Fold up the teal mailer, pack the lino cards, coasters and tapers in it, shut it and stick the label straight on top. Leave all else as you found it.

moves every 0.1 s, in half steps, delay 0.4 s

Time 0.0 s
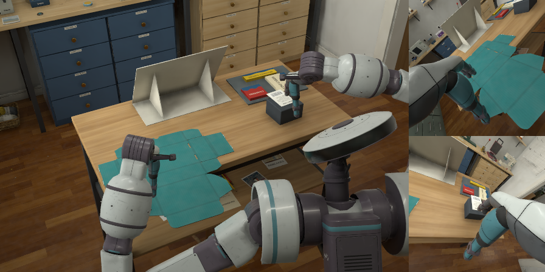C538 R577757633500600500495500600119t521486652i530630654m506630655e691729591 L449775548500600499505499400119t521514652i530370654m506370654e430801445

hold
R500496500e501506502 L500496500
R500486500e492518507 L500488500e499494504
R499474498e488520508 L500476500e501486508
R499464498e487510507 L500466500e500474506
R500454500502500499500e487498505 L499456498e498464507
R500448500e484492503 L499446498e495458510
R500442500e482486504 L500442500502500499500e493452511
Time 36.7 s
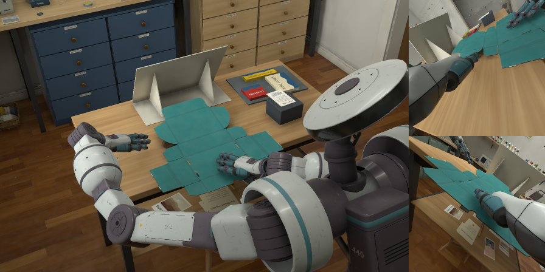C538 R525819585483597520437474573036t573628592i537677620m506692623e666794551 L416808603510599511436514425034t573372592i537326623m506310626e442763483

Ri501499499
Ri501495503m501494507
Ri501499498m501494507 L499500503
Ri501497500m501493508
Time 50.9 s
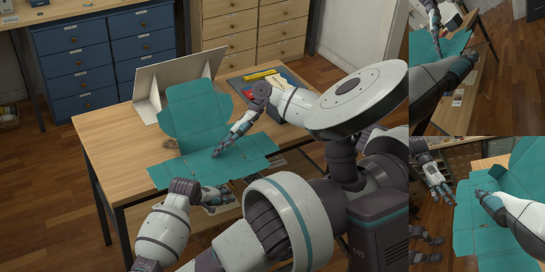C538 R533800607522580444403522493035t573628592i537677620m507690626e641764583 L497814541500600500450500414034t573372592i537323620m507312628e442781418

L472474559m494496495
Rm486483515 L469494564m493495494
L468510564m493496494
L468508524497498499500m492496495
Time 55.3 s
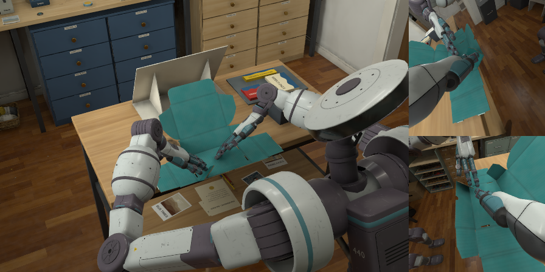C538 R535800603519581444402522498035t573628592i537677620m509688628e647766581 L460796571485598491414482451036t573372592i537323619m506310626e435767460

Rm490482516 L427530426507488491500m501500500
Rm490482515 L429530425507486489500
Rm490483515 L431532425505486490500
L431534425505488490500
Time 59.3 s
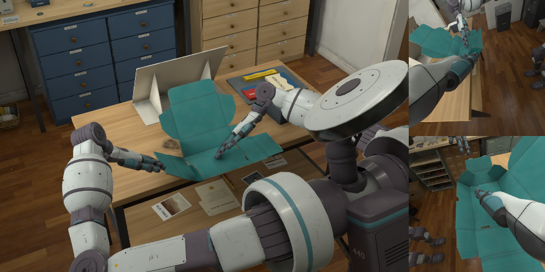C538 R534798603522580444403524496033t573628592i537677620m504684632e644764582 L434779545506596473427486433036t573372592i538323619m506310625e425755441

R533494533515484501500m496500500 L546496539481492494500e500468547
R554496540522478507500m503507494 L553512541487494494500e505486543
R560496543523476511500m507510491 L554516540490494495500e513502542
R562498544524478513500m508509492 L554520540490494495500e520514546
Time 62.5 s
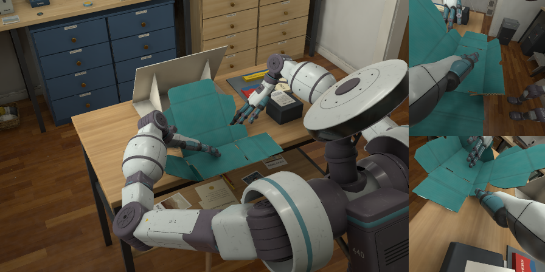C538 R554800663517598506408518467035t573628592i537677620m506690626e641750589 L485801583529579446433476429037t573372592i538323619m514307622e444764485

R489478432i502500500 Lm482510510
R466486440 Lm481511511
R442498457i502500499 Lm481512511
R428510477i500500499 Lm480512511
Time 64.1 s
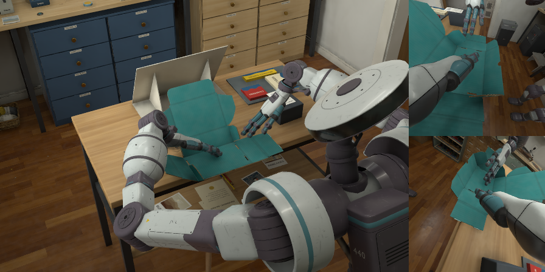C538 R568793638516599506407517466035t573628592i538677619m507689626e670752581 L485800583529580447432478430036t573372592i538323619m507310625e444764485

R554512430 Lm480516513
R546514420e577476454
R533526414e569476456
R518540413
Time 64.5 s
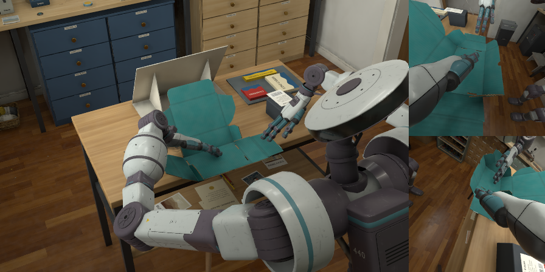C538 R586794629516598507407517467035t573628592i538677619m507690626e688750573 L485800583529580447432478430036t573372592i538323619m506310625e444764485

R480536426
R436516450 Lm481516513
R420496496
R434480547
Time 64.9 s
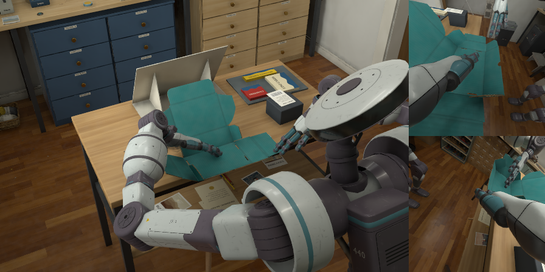C538 R594799611516598507407518467035t573628592i538677619m507690626e703746563 L486800583529580447432479430036t573372592i538323619m506310625e444764485

R442476571m499500500 Lm482516514
R436484571
R426494554m498501499
R420498537
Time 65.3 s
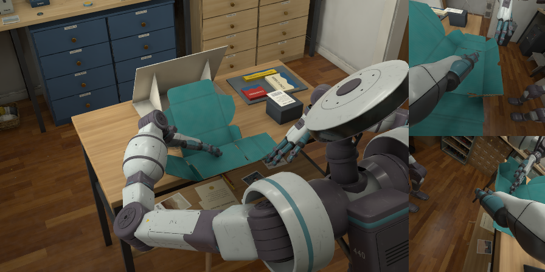C538 R581798608516598506407518466035t573628592i538677619m508689626e694752568 L485800583529580447432479430036t573372592i538323619m505310625e444764485

R417504506e435512527
R421510475 Lm483516513
R441516459m499501499
R467520465m500500499
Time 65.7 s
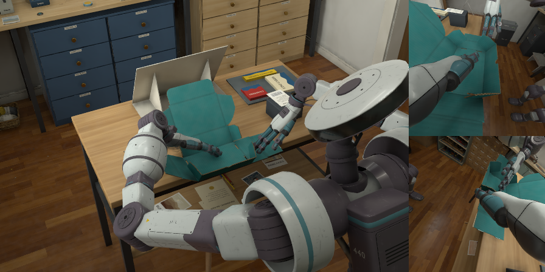C538 R567796619516599505407517466035t573628592i538677619m506689626e677756576 L485800583529580448432479430035t573372592i538323619m506310626e444764485

R503504501m501499500
R533482546
R561476565
R578488559
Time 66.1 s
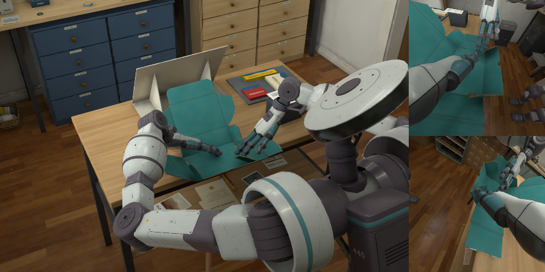C538 R555798612517598506407518467035t573628592i537677620m505690625e669759578 L485800583529580448432479430035t573372592i538323619m505310626e444764485

R563496539 Lm484516513
R528500518
hold
Lm484515513
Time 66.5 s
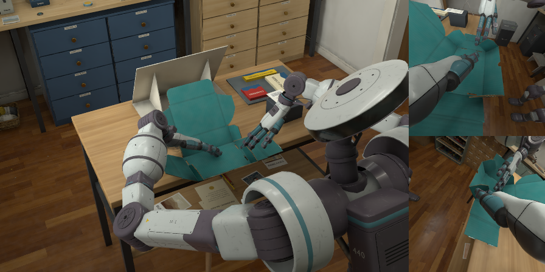C538 R566795623516599506407517466035t573628592i538677619m506689625e675755577 L485800583529580448432479430035t573372592i538323619m506311626e444764485

hold
hold
R539514508498506505500 Lm484516514
R580528510497510510500e581488459
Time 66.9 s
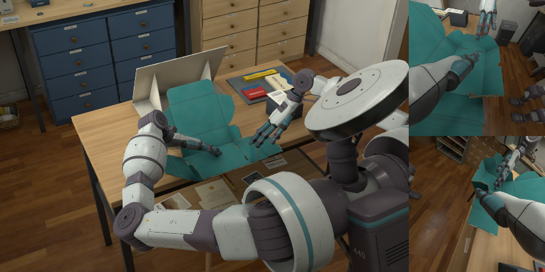C538 R570794624516599506407517466035t573628592i538677619m506689625e677754577 L485800583529580448432479430035t573372592i538323619m506310625e444764485

R604534512498514511500
R603532510496514514500
R601534509496512514500
R595536511496512512500
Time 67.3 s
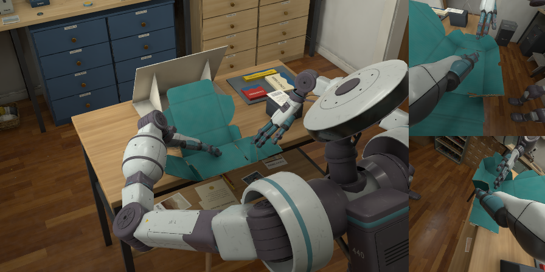C538 R578797625513599504406514470035t573628592i538677619m506689625e685753573 L485800583529580448432479430036t573372592i538323619m507310625e444764485

R580546510496512514500 Lm483516514
R562562508495508517500
R534582507495504521500e521516469
R506590504497502522500
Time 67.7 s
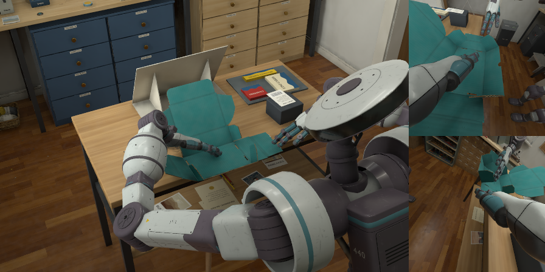C538 R599804627503600501402504479035t573628592i538677619m506689625e704749561 L485800583529580448433478429035t573372592i538323619m507310626e444764485

R461566486498500513500
R428524470
R433470473501500497500
R462432484501500496500
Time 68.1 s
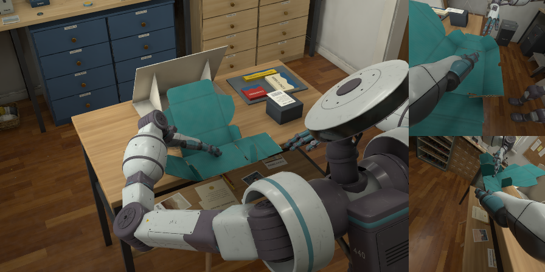C538 R607819628488599498402488483035t573628592i538677619m506689625e709752554 L485800583529580448433478429035t573372592i538323619m507310626e444764485

R481414490500500494500m500499502 L496522495
R483414487500500494500e507462514
R474418488502500493500e498468520
R463422490500500494500m500502499e487480524 Lm483515513
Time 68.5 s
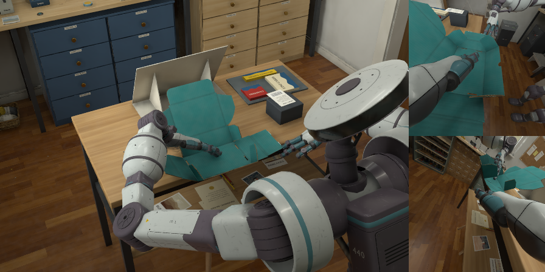C538 R595815622488599498402488483035t573628592i538677619m506689626e707754555 L485800583529580448432479430035t573372592i538323619m507311626e444764485

R451430488500500494500m500503497
R443436484500500494500
R436456482500498494500m500502497
R431478486500498494500 Lm482515512
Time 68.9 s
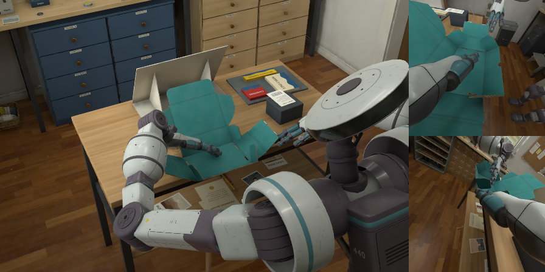C538 R591797619494600499402494483034t573628592i538677619m507688628e707747559 L485800583529580448433479429035t573372592i538323619m507311626e444764485

R426510494500500494500
R424534506499500492500
R420544513501500491500m500505494
R431540514503500490500m500505493
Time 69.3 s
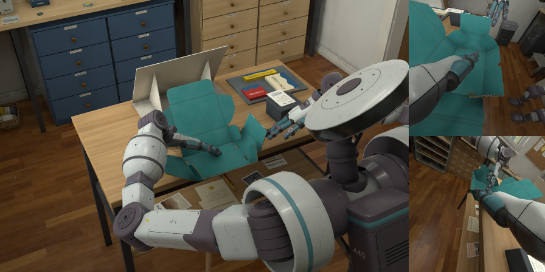C538 R578787615499600500402499483034t573628592i538677619m506687630e698749566 L485800583529580448433479429035t573372592i538323619m506311626e444764485

R489522506501500497500m498504494
R552504498499502504500m494501497
R587496495499502504500m494500498e584464462
R590496492m498500497
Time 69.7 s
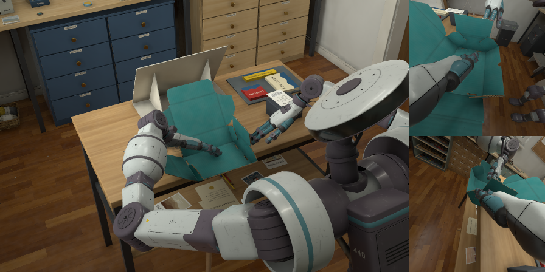C538 R563793616503600501402504482037t573628592i538677619m512692623e683756572 L485800583529580448433479429035t573372592i538323619m506311626e444764485

R585498502m499502495
R579506514m501501497
R578512530m502498503
R576514535498502501500m502497505 L497520497
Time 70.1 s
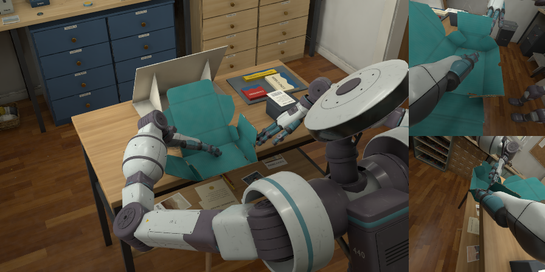C538 R577793615500600501402500483036t573628592i538677619m504691624e697751566 L486800583529580448433479429035t573372592i538323619m506311626e444764485

R558502520498504501500m501498504 L499506498m483515513
R540486501499506498500 L503490501
R530476489499506498500 L503478503m485514512
R530474489499508498500 L500470500m488511509
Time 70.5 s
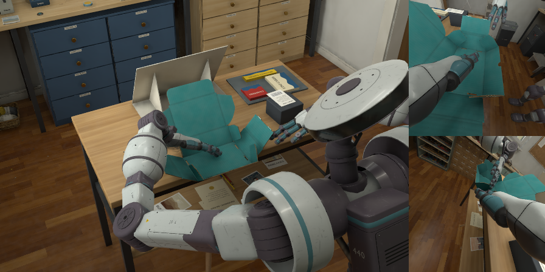C538 R594794619500600500401500483035t573628592i538677619m506690624e708745560 L485800583529580448432479429035t573372592i538323619m506311626e444764485

R530476489500508500500 L471458483m494509507
R529478486500508500500 L439448464m500502502
R517480477500508500500 L418440455m507492494
R503482467500510500500 L416440449m510489491e458462460
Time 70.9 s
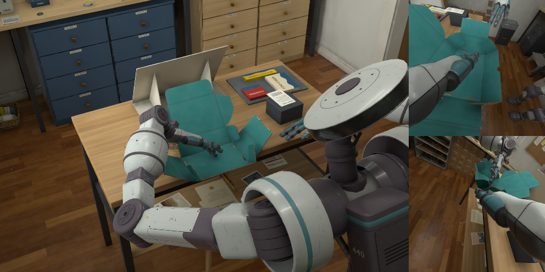C538 R602790618500600500401500488035t573628592i538677619m506690626e715738555 L486794584528578444434474430030t573372592i538323619m492321635e444762487

R495488462500512500500 L417452444503502503500m511490491
R493488462498512501500 L417462440511506507500m510493493
R490488461498510501500 L418468436513508508500
R490488461500510500500 L415466434515508507500
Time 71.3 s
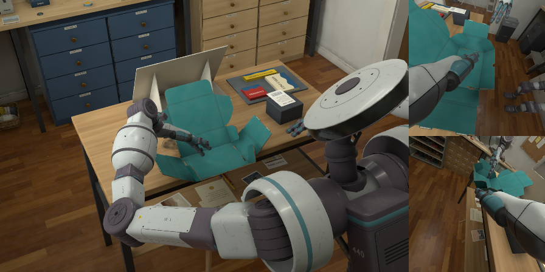C538 R606785614500600501400500494035t573628592i538677619m506690626e721730551 L471782575526578442435470430032t573372592i538323619m496317633e436755480

R490490459500512500500 L418470436515508507500
R490488461500512500500 L423474438516506509500e466472423
R490488461498512501500 L445484447521498512500
R492488460498512501500 L468494456526488512500
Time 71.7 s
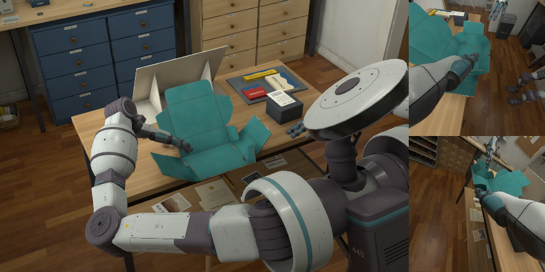C538 R604782606500600500400500503035t573628592i538677619m506690626e725723548 L453775561519584450433474430035t573372592i538323619m506311626e428750465

R492488460500512500500 L481502458528482513500
R492488460500510500500 L481502458528480513500
R490486461500510500500 L482504460530480513500
R490488461500512500500 L482504460530480513500
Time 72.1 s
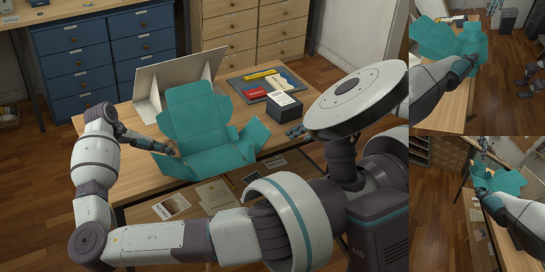C538 R602780597500600500401500512035t573628592i538677619m506690626e728717544 L441771551513592464436480426035t573372592i538323619m506310626e422746446

R490488461500512500500 L482504460530480513500
R491488463498510501500 L485502463530482513500
R496492476498506501500 L492502477520490508500
L497502492
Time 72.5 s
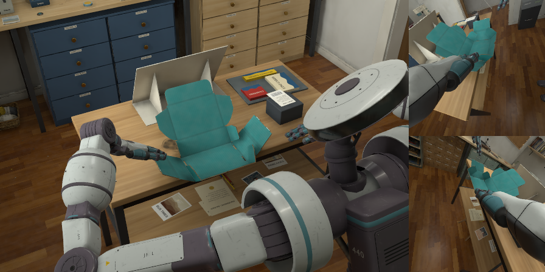C538 R600777589500600501402500521035t573628592i538677619m506690626e730710542 L437772543506599486450491414035t573372592i538323619m506310626e420741421

hold
hold
hold
Lt512509505i498506507m500503503
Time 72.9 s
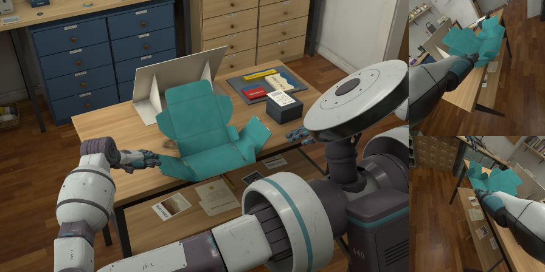C538 R600775583500600500403500526035t573628592i538677619m506690626e731707540 L435772538500600500457500410035t573372592i538323619m506310626e420734405

Lt527538524i496520519m500515513
Lt518575547i494531526m500530522
Lt477603556i494539526m500544523
Lt430605539m499537515
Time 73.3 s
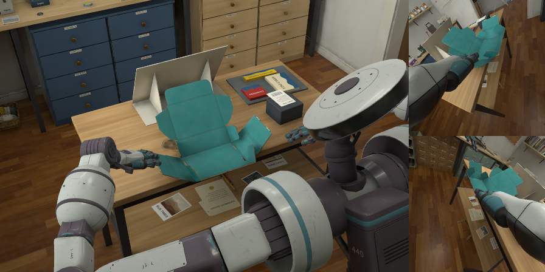C538 R599775584500600500403500526035t573628592i538677619m506690626e731707540 L435773539500600500457500410036t575374593i538324621m506311627e420734405

Lt431572516i498518508m499524507
Lt456535500m500514502
Lt485514497
Lt494505498m500505500
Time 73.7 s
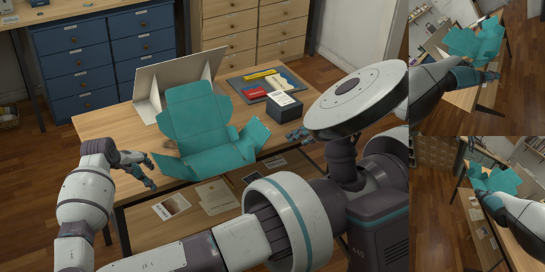C538 R599775584500600500403500526035t573628592i538677619m506690626e731707540 L435773539500600500457500410097t567476653i531364651m506355653e420734405

Rt512491505i499495507m500497503
Rt527462525i496481519m500484514
Rt518425547i494470526m500466523
Rt477397556i494461526m500450523
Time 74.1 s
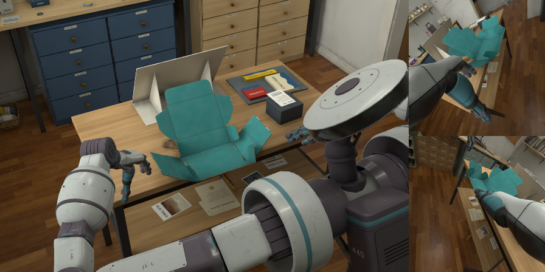C538 R599775584500600500403500526035t573628592i538677619m506690626e731707540 L435773538500600500457500410119t523513652i530371653m506369655e420734405

Rt430395539i496472516m500465514
Rt431428515i498482508m500479506
Rm500489501
Rt484486496
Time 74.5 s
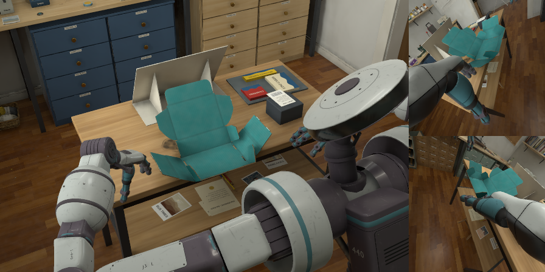C538 R599775584500600500403500526072t593559637i532647646m506656649e731707540 L435773538501600500457500410119t521514652i530371653m506370655e420734405

Rt494495498
hold
hold
hold
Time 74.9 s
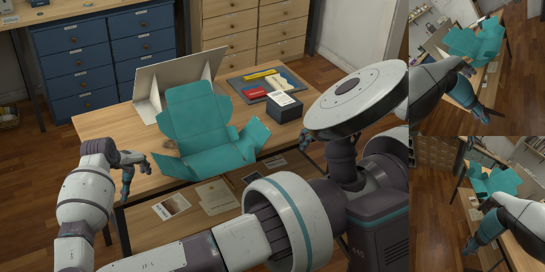C538 R599775584500600500403500526119t524488652i530630653m506631654e731707540 L435773539501600500457500410119t521514652i530371653m506370655e420734405

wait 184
R469500502504514505500t500509502i500494501m499496500
R438500505510526509500t500512502i500490501m499493501
R424500508510532511500t500514502i500489501m500490501
R424498508511532513500t500512500i500490500m500489500e460592537
